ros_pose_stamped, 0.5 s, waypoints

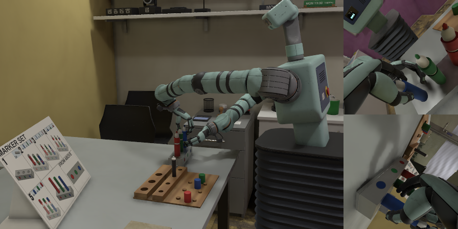R 529 48 67, 91 22 -34, -23 97 0, 43, tips 13 12 105, 20 67 106, 6 67 106. L 541 49 113, 0 1 -100, 98 20 0, 23, tips 14 -20 105, 20 -55 105, 5 -56 105. Base. Camera -230 1541 610, 47 -85 -24, -88 -48 -3
right_pose: {position: {x: 0.5289, y: 0.0483, z: 0.0668}, orientation: {x: -0.096, y: 0.813, z: 0.068, w: 0.570}}
right_gripper: {position: 0.0427}
right_thumb: {thumb_x: 0.0127, thumb_y: 0.0115, thumb_z: 0.1046}
right_index: {index_x: 0.0198, index_y: 0.0667, index_z: 0.1057}
right_middle: {middle_x: 0.0056, middle_y: 0.0670, middle_z: 0.1055}
left_pose: {position: {x: 0.5406, y: 0.0490, z: 0.1129}, orientation: {x: -0.631, y: -0.776, z: -0.003, w: 0.004}}
left_gripper: {position: 0.0231}
left_thumb: {thumb_x: 0.0142, thumb_y: -0.0198, thumb_z: 0.1049}
left_index: {index_x: 0.0203, index_y: -0.0550, index_z: 0.1046}
left_middle: {middle_x: 0.0052, middle_y: -0.0560, middle_z: 0.1049}
base: {forward: 0.0000, left: 0.0000, turn_left: 0.000}

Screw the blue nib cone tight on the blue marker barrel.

right_pose: {position: {x: 0.5288, y: 0.0496, z: 0.0667}, orientation: {x: -0.097, y: 0.813, z: 0.068, w: 0.570}}
right_gripper: {position: 0.0439}
right_thumb: {thumb_x: 0.0128, thumb_y: 0.0113, thumb_z: 0.1045}
right_index: {index_x: 0.0198, index_y: 0.0674, index_z: 0.1057}
right_middle: {middle_x: 0.0055, middle_y: 0.0681, middle_z: 0.1056}
left_pose: {position: {x: 0.5412, y: 0.0510, z: 0.1139}, orientation: {x: -0.147, y: -0.989, z: -0.002, w: -0.001}}
left_gripper: {position: 0.0385}
left_thumb: {thumb_x: 0.0132, thumb_y: -0.0135, thumb_z: 0.1048}
left_index: {index_x: 0.0203, index_y: -0.0640, index_z: 0.1046}
left_middle: {middle_x: 0.0052, middle_y: -0.0640, middle_z: 0.1049}
base: {forward: -0.0001, left: -0.0002, turn_left: 0.000}
